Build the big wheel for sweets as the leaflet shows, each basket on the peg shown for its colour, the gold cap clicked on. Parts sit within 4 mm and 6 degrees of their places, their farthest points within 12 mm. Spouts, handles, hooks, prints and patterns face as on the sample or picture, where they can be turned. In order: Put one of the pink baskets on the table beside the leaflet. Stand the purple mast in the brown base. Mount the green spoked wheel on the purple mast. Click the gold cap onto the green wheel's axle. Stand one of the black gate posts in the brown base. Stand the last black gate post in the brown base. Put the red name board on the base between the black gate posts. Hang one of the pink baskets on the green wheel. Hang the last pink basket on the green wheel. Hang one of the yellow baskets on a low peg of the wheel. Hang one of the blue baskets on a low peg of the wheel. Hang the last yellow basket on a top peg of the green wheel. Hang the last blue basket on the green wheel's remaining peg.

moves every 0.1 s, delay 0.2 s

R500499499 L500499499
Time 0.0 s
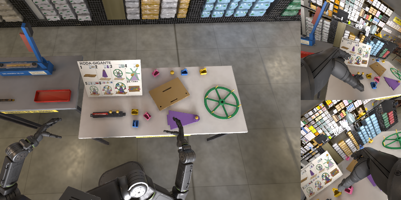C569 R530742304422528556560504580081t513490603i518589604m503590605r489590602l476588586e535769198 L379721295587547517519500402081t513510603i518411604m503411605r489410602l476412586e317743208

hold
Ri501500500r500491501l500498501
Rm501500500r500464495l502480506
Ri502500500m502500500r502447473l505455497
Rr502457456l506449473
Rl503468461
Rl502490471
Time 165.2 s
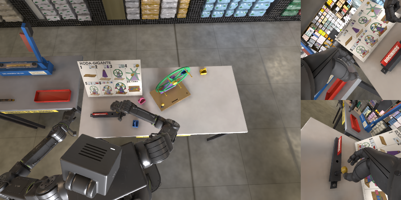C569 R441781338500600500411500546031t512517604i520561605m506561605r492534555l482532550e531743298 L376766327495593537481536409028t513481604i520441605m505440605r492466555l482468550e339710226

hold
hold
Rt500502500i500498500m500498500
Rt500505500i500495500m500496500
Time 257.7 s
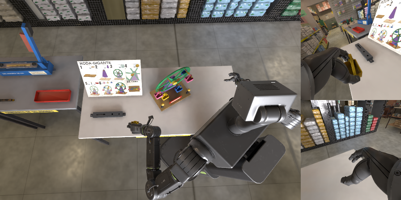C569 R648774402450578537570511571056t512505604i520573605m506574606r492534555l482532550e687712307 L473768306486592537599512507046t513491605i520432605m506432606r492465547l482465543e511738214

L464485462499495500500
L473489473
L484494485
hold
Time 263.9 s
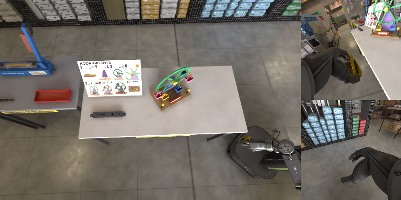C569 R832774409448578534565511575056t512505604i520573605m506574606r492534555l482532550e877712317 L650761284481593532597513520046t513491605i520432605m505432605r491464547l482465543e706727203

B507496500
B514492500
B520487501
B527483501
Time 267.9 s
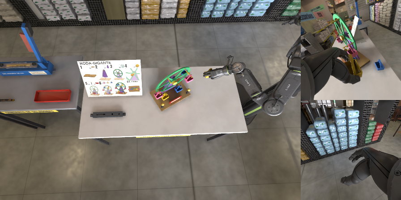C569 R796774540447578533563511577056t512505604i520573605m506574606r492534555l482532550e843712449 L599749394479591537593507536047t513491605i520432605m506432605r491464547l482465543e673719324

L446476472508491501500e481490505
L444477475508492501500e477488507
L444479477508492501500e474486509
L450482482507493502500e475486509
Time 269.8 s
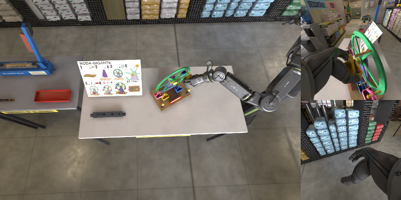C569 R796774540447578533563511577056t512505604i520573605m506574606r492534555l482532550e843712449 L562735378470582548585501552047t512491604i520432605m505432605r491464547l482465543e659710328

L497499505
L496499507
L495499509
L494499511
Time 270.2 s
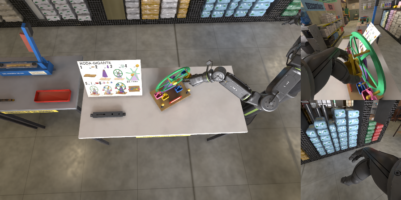C569 R796774540447578533563511577056t512505604i520573605m506574606r492534555l482532550e843712449 L561734379470582548587502549047t512491604i520432605m505432605r491464547l482465543e658710329

L494498512
L494498512
L496499509
L498500505
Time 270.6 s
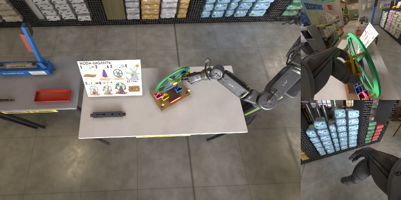C569 R796774540447578533563511577056t512505604i520573605m506574606r492534555l482532550e843712449 L559734383470582548587502549047t512491604i520432605m505432605r491464547l482465543e655708331

hold
hold
hold
hold
hold
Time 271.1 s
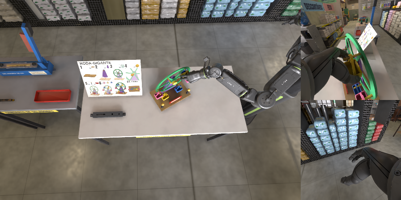C569 R796774540447578533563511577056t512505604i520573605m506574606r492534555l482532550e843712449 L558734384470582548587502549047t512491604i520432605m505432605r491464547l482465543e654708332

L500499500
hold
hold
L501499500
Lt501486499
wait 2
Lt501493500i500503500m500503500
Lt500501500i500501500m500501500
Li500499500m500499500
Lt500501500i500498500m500498500
Lt500501500i500497500m500497500
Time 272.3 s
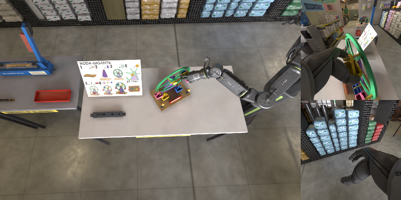C569 R796774540447578533563511577056t512505604i520573605m506574606r492534555l482532550e843712449 L558734384470582548587502549049t512493605i520432605m505432605r491464547l482465543e654708332

Lt500502500i500497500m500497500
Lt500502500i500497500m500497500r500501501l500500501
Lt500501500r500501504l501502502
Lr500501503l500501503
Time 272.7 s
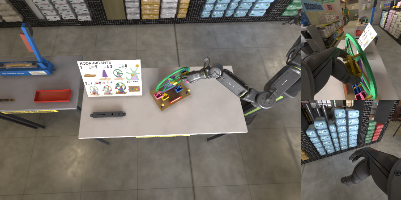C569 R796774540447578533563511577056t512505604i520573605m506574606r492534555l482532550e843712449 L558734384470582548587502549053t512494605i520429605m506428605r491464547l482465543e654708332

Lr500501506
Lr500501504l500500505
Lr500501504
Lr500500502
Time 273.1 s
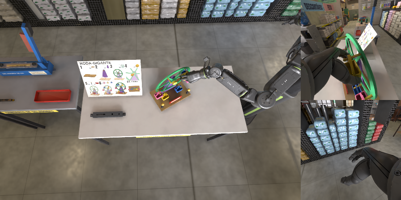C569 R796774540447578533563511577056t512505604i520573605m506574606r492534555l482532550e843712449 L558734384470582548587502549055t512495605i520427605m506427605r491466552l482466546e654708332

hold
L501498499
L504489494
L508480489t500502500i500497500m500497500
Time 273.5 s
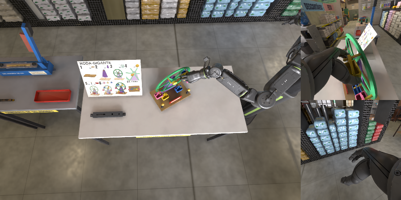C569 R796774540447578533563511577056t512505604i520573605m506574606r492534555l482532550e843712449 L558734384470582548587502549055t512495605i520427605m506427605r491466555l482467549e654708332

L513475483500501500500
L519477479501502500500
L528495478502505500500e530518486
L536516477503507501500e542528486
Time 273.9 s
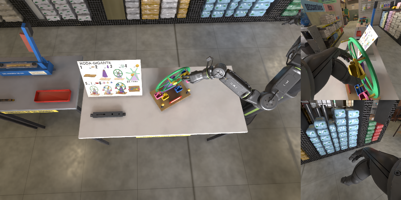C569 R796774540447578533563511577056t512505604i520573605m506574606r492534555l482532550e843712449 L562727379471582549588502548060t512497605i520424605m506424605r491466555l482467550e657708328

L541534479503508501500
L542543481503509501500
L542547486503510501500
L541549490503511501500
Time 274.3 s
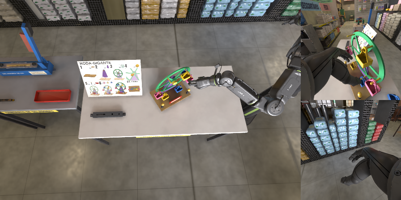C569 R796774540447578533563511577056t512505604i520573605m506574606r492534555l482532550e843712449 L575736372475580554591502540060t512497605i520424605m506424605r491466555l482467550e673718324

L541550495502511500500
L540549499501511500500e539506493
L540550505499511500500
L539550510498512499500
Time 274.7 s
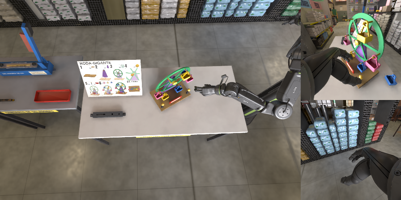C569 R796774540447578533563511577056t512505604i520573605m506574606r492534555l482532550e843712449 L589752370481578559596502528060t512497605i520424605m506424605r491466555l482467550e689724322

L536550515497512498500
L531550521496512497500
L522551528495511496500
L510549535495509495500
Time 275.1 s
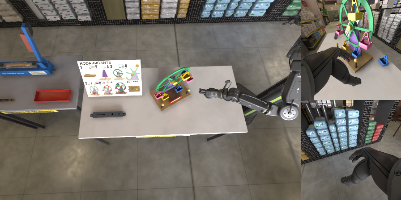C569 R796774540447578533563511577056t512505604i520573605m506574606r492534555l482532550e843712449 L602770375490581559599501515060t512497605i520424605m506424605r491466555l482467550e697725322

L494544541495506494500
L480536545496504494500
L469526548
L463517549
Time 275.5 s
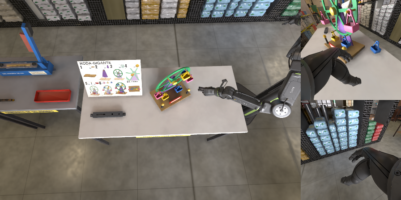C569 R796774540447578533563511577056t512505604i520573605m506574606r492534555l482532550e843712449 L602786388500584555600495506060t512497605i520424605m506424605r491466555l482467550e689733330

L459509549
L457503548501500502500
L456498548502501504500
L457495546503501505500
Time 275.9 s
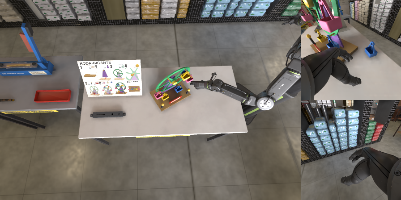C569 R796774540447578533563511577056t512505604i520573605m506574606r492534555l482532550e843712449 L589791404502584554600494505060t512497605i520424605m506424605r491466555l482467550e675739345

L462494540503500505500
L470495532502500504500
L481496519
hold
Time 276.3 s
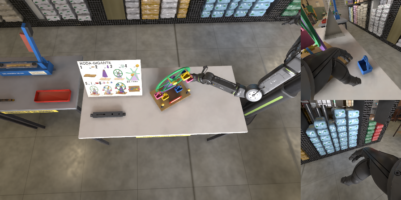C569 R796774540447578533563511577056t512505604i520573605m506574606r492534555l482532550e843712449 L575789418499582557600499504060t512497605i520424605m506424605r491466555l482467550e664740359

hold
L500499500
hold
hold
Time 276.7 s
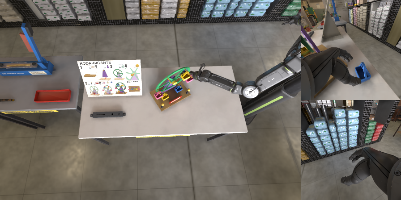C569 R796774540447578533563511577056t512505604i520573605m506574606r492534555l482532550e843712449 L573789421498582557600500504060t512497605i520424605m506424605r491466555l482467550e662740362

L500509507501500500500
L500518513
L500525517
L501526518
L500523516
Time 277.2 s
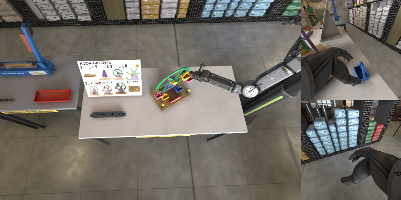C569 R796774540447578533563511577056t512505604i520573605m506574606r492534555l482532550e843712449 L573793423498582557600500504060t512497605i520424605m506424605r491466555l482467550e662741366

L500519514
L500513509
hold
hold
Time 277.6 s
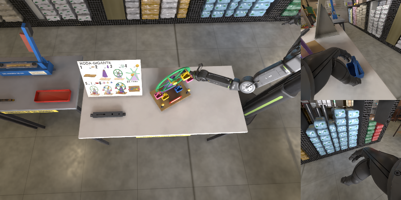C569 R796774540447578533563511577056t512505604i520573605m506574606r492534555l482532550e843712449 L573800429498582558600500504060t512497605i520424605m506424605r491466555l482467550e660741373

Lt500498500i500503500m500503500
Lt500492500i500509500m500508500
Lt500489500i500512500m500512500
Lt500489500i500512500m500512500
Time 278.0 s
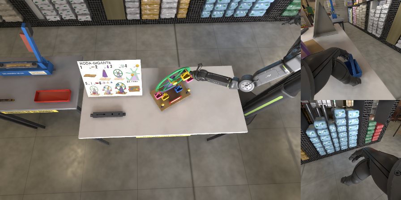C569 R796774540447578533563511577056t512505604i520573605m506574606r492534555l482532550e843712449 L573801430498582557600500504057t512496605i520426605m506426605r491466555l482467550e660741373

Lt501500500i499500500m499500500
Lt501494500i499500500m500500499
Lt501488499i499502500m500502499r500500497l501500498
Lt501486499i500505499m500505499
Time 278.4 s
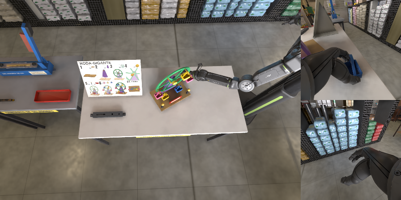C569 R796774540447578533563511577056t512505604i520573605m506574606r492534555l482532550e843712449 L573801430498582557600500504049t512493605i520432606m505432606r491466555l482467550e660741373

Lt500488499i500506499
Lt500488499i499508499m500507499r500500498l500500498
Lr500500498
Lr500500498l500500498
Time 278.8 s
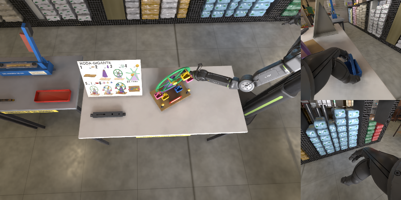C569 R796774540447578533563511577056t512505604i520573605m506574606r492534555l482532550e843712449 L573801430498582557600500504047t513491605i520431605m505431605r491466553l482467547e660741373

hold
Lr500500498l500499498
hold
hold
Li500507500r500499498l500499499
L500500499
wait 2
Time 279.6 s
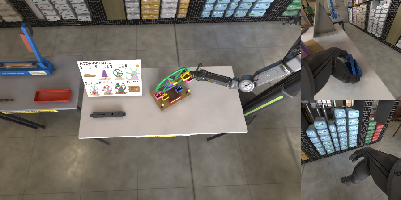C569 R796774540447578533563511577056t512505604i520573605m506574606r492534555l482532550e843712449 L573801430498582557600500504047t512491605i520432606m506432605r492466548l482465543e660741373

hold
L500490499
L502480497
L507472491499499501500
L514470483497498502500
L523471470495496503500r500499499l500500499
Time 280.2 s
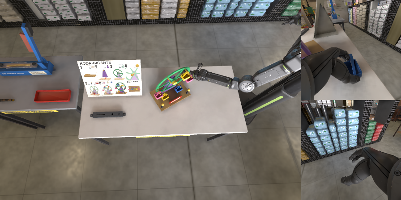C569 R796774540447578533563511577056t512505604i520573605m506574606r492534555l482532550e843712449 L573798429498582557600500504047t512491605i520432606m506432605r492466548l482465543e662742370

L530474459494494504500
L536477452493492505500
L538480448493492506500
L538483447492492506500
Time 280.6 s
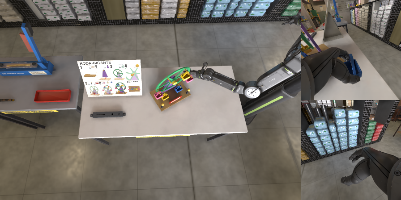C569 R796774540447578533563511577056t512505604i520573605m506574606r492534555l482532550e843712449 L581788419492585552600504509047t512491605i520432606m506432605r492465547l481465543e674745358

L536485446492492506500
L533486444492493506500
L526486442492495506500e540486465
L509484444494498505500e520479462
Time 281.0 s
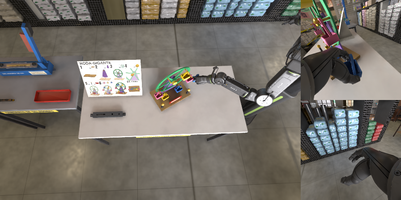C569 R796774540447578533563511577056t512505604i520573605m506574606r492534555l482532550e843712449 L593782401481588543598512518047t512491605i520432606m506432605r492465547l481465542e691745346

L489480448496501504500e498472461
L470475457499502501500e474468465
L456470467502502498500
L449466475504500495500
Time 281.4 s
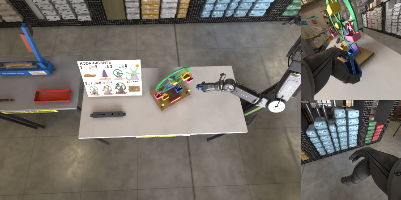C569 R796774540447578533563511577056t512505604i520573605m506574606r492534555l482532550e843712449 L595776382475590537596519519047t512491605i520432606m506432605r492465547l481465542e693737334

L446464481506499494500
L446462484507498494500
L446462485507496495500
L446462485507494496500
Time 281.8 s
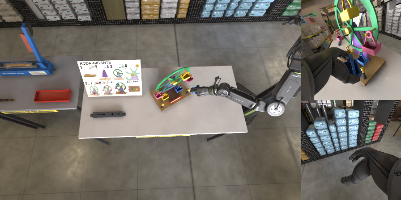C569 R796774540447578533563511577056t512505604i520573605m506574606r492534555l482532550e843712449 L578765373480589542597513519047t512491605i520432606m506432605r492465547l481465542e676725328

L446462486506492496500
L447462486506489497500
L448462486506487498500
L448461486506484499500
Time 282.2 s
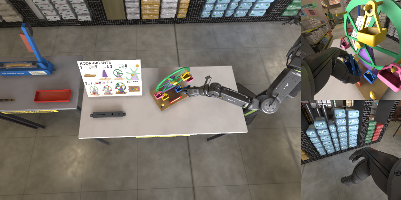C569 R796774540447578533563511577056t512505604i520573605m506574606r492534555l482532550e843712449 L560753368482586548596505527047t512491605i520432606m506432605r492465547l481465542e660715331

L450462487505483500500
L456466488504484500500
L466473491503487500500
L479482495502491500500
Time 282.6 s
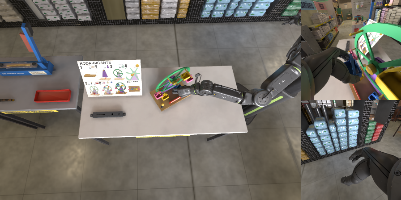C569 R796774540447578533563511577056t512505604i520573605m506574606r492534555l482532550e843712449 L542740363475583550590501543047t512491605i520432606m506432605r492465547l481465542e647708340

hold
hold
hold
hold
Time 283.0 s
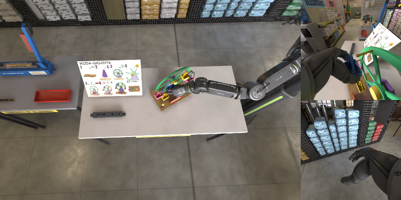C569 R796774540447578533563511577056t512505604i520573605m506574606r492534555l482532550e843712449 L534734361471582550586499552047t512491605i520432606m506432605r492465547l481465542e642705344

hold
L500499501500500501500
L500499502
L499499504500501501500
L498499506
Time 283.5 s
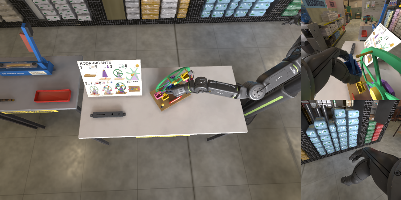C569 R796774540447578533563511577056t512505604i520573605m506574606r492534555l482532550e843712449 L534734361470582549585500552047t512491605i520432606m506432605r492465547l481465542e642706345

L497499507
L497499508
L496499510
L495498512
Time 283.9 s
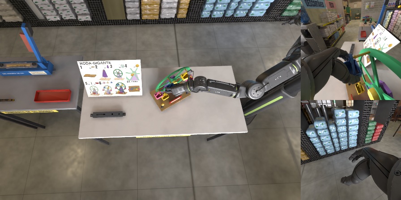C569 R796774540447578533563511577056t512505604i520573605m506574606r492534555l482532550e843712449 L533734364470581550586500551047t512491605i520432606m506432605r492465547l481465542e641706347

L494498513
L495498511
L497499507
L499500504
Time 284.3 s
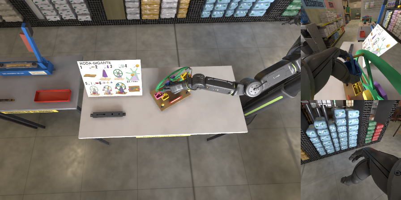C569 R796774540447578533563511577056t512505604i520573605m506574606r492534555l482532550e843712449 L531734368470581550586500551047t512491605i520432606m506432605r492465547l481465542e639706351

hold
hold
hold
hold
hold
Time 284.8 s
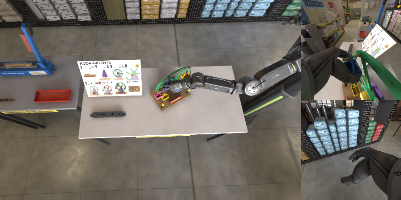C569 R796774540447578533563511577056t512505604i520573605m506574606r492534555l482532550e843712449 L530734369470581550586500551047t512491605i520432606m506432605r492465547l481465542e638706352

L501498500
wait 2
Lt500493500i500504500m499503500
Lt499500500i500501500m500501500
Lt500501500i500499500m500499500
Lt500501500i500498500m500498500
Lt501501500i500497500m500497500
Lt500502500i500497500m500497500
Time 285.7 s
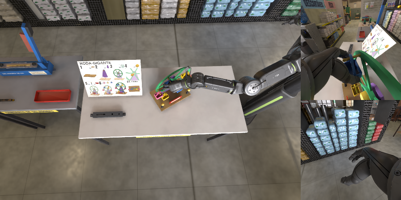C569 R796774540447578533563511577056t512505604i520573605m506574606r492534555l482532550e843712449 L530734369470581550586500551050t512493605i520431606m506431606r492465547l481465542e638706352

Li500497500m500497500r500500501l500500501
Lt500501500r500502503l501502502
Lr500501505l500501503
Ll501502505
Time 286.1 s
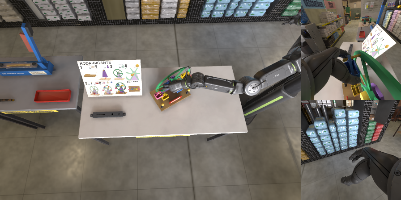C569 R796774540447578533563511577056t512505604i520573605m506574606r492534555l482532550e843712449 L530734369470581550586500551055t512495605i520428606m506427606r492465547l481465543e638706352

Lr500500502
Lr500500503l500500503
Ll500500501
Lr500500503l500500502
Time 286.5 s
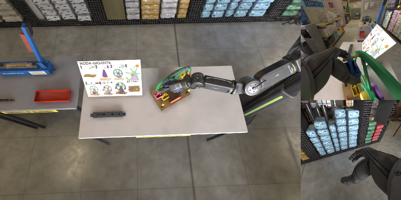C569 R796774540447578533563511577056t512505604i520573605m506574606r492534555l482532550e843712449 L530734369470581550586500551055t512495605i520427606m506427605r492466552l482467548e638706352

L502497499
L505489494
L509480488
L513474481
L516472475
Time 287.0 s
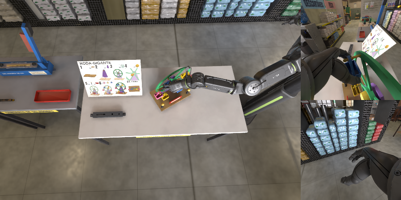C569 R796774540447578533563511577056t512505604i520573605m506574606r492534555l482532550e843712449 L531732367470581550586500551055t512495605i520427606m506427606r492466555l482467550e639705349

L518475471e515485467
L519479469
L519482470
L517484474
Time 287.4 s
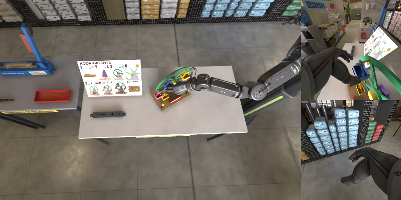C569 R796774540447578533563511577056t512505604i520573605m506574606r492534555l482532550e843712449 L536724359470581550586500552055t512495605i520427606m506427605r492466555l482467550e644701339

L511489483
hold
L502498498
hold
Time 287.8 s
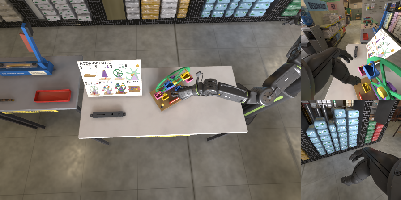C569 R796774540447578533563511577056t512505604i520573605m506574606r492534555l482532550e843712449 L541719351470581550586500551055t512495605i520427606m506427605r492466555l482467550e648699333

hold
hold
R504489506501498502500e501497498
R507477512503496504500e503492498
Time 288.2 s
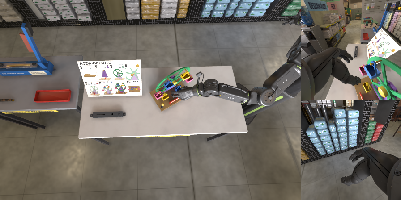C569 R796774540447578533563511577056t512505604i520573605m506574606r492534555l482532550e843712449 L541719350470581550586500551055t512495605i520427606m506427606r492466555l482467550e648699333

R508464519506492506500e503491496
R506455523508489507500e502495496
R498451526511488506500e498504498
R487451526514489505500e492516501
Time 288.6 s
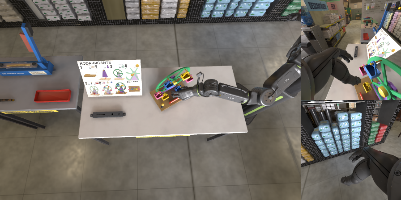C569 R798763545440574532557510582056t512505604i520573605m506574606r492534555l482532550e844709448 L541719350470581550586500551055t512495605i520427606m506427605r492466555l482467550e648699333

R473456525516492503500e480537502
R464463523516495502500e473547506
R463472519514498501500e473544509
R469479514511499501500e478533510
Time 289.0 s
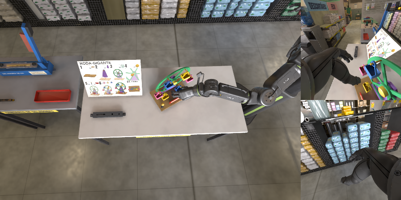C569 R790748554434565537547498588056t512505604i520573605m506574606r492534555l482532550e839719449 L541719350470581550586500551055t512495605i520427606m506427605r492466555l482467550e648699333

R480487509507499501500e487519507
Re494509504
hold
R501500500501500500500
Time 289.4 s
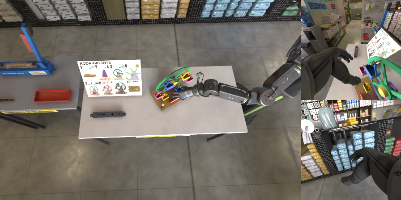C569 R782742558433561542546489588056t512505604i520573605m506574606r492534555l482532550e834727452 L541719350470581550586500551055t512495605i520427606m506427605r492466555l482467550e648699333

hold
hold
hold
hold
